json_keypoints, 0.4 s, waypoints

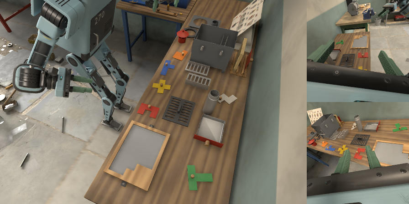R 285 -449 337, 78 49 -38, 50 -86 -9, 38. L 414 96 431, 15 -96 -23, -93 -6 -37, 110. Base. Camera 728 -842 940, -22 55 -80, 93 37 0
{"right": {"points": [191.6, -508.0, 382.8, 270.8, -423.8, 339.4, 299.8, -473.6, 334.2]}, "left": {"points": [395.2, 211.0, 459.4, 353.3, 92.0, 407.4, 473.9, 99.5, 455.5]}, "base": [0.0, 0.0, 0.000]}

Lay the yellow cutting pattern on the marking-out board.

{"right": {"points": [267.5, -419.1, 299.6, 335.1, -330.4, 246.7, 369.1, -377.1, 243.4]}, "left": {"points": [395.1, 211.1, 459.8, 353.2, 92.1, 407.8, 473.7, 99.6, 456.0]}}
